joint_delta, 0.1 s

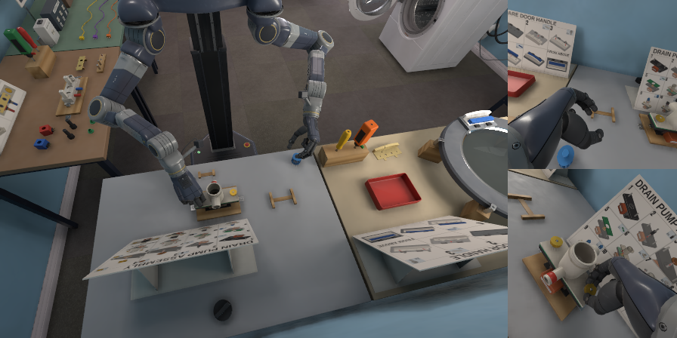R joints 41 60 -79 85 48 -61 18, 579 -131 85, -1 0 -100, 92 40 -1, 16, tips 16 31 124, 23 61 125, 6 63 125, -10 40 61, -21 40 55. L joints 94 65 -101 111 64 -33 58, 488 255 152, 28 -67 -69, -92 -38 0, 36, tips 16 -21 124, 24 -72 125, 7 -72 126, -10 -40 66, -22 -39 59. Torso joints 582. Base. Camera 939 -21 863, -49 13 -86, 21 98 3

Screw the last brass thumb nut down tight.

R471486502525371430704485t503530487i497483493m499484492r500500498l500500498 L500501501501500499501499t501499500i500500500m500499500r500500500l501501500 B500500500
